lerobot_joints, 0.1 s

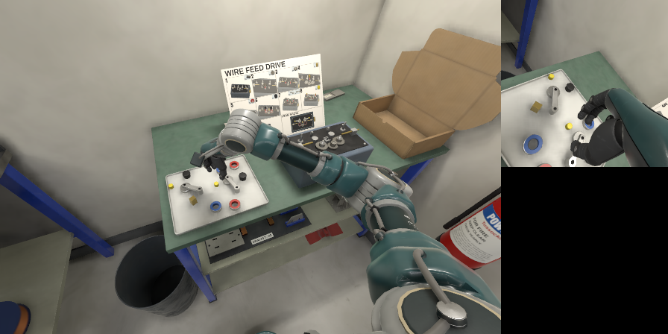R joints 51 41 -50 113 48 -80 33, 546 -83 972, -1 0 -100, 92 39 -1, 34, tips 15 22 125, 24 71 126, 7 71 125, -10 40 66, -22 39 60. Torso joints 720. Camera 128 -32 1440, 63 -24 -74, -36 -93 0
{"j1.pos": 51.5, "j2.pos": 41.5, "j3.pos": -50.4, "j4.pos": 112.7, "j5.pos": 47.5, "j6.pos": -79.7, "j7.pos": 32.7, "grip.pos": 35, "thumb_x.pos": 15.1, "thumb_y.pos": 22.2, "thumb_z.pos": 124.6, "index_x.pos": 23.8, "index_y.pos": 71.0, "index_z.pos": 125.5, "middle_x.pos": 6.5, "middle_y.pos": 71.0, "middle_z.pos": 125.3, "ring_x.pos": -9.8, "ring_y.pos": 40.1, "ring_z.pos": 65.9, "little_x.pos": -21.5, "little_y.pos": 38.9, "little_z.pos": 59.5, "t1.pos": 719.9}

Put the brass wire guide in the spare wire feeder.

{"j1.pos": 50.9, "j2.pos": 34.2, "j3.pos": -54.4, "j4.pos": 110.0, "j5.pos": 41.3, "j6.pos": -79.5, "j7.pos": 35.0, "grip.pos": 35, "thumb_x.pos": 15.2, "thumb_y.pos": 22.3, "thumb_z.pos": 124.7, "index_x.pos": 23.8, "index_y.pos": 70.6, "index_z.pos": 125.5, "middle_x.pos": 6.6, "middle_y.pos": 71.0, "middle_z.pos": 125.3, "ring_x.pos": -9.8, "ring_y.pos": 40.0, "ring_z.pos": 66.1, "little_x.pos": -21.1, "little_y.pos": 39.3, "little_z.pos": 59.6, "t1.pos": 719.9}
